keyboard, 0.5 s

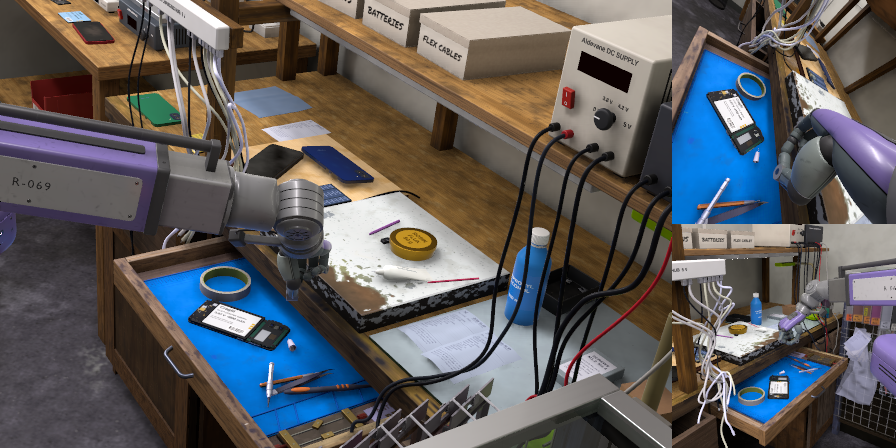R 16 814 1243, 9 100 -4, 3 4 100, 0, tips 18 41 103, 20 52 102, 6 33 79, -8 29 71, -17 31 64. Camera 934, 5 48 88, 99 -10 0

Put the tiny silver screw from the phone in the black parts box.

> d67 r32 w13 i2 e16 l4
